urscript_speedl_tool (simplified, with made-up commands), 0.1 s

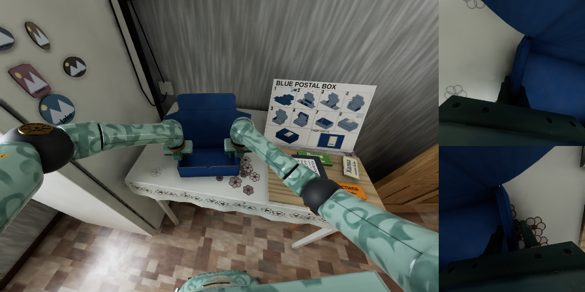R 75 561 435, -2 97 24, 100 0 6, 36. L -164 561 422, -1 97 24, 100 0 4, 9. Base. Head -6 49. Camera 1335, 0 75 66, 100 0 0

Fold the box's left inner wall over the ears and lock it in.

right: speedl(in_tool([0.033, 0.015, -0.194, 0.00, 0.00, 0.00]), a=5)
right: rq_move(171)
left: speedl(in_tool([0.000, 0.000, 0.000, 0.00, 0.00, 0.00]), a=5)
left: rq_move(255)
set_base([0.000, 0.000, 0.00])
set_head([0.00, 0.00])
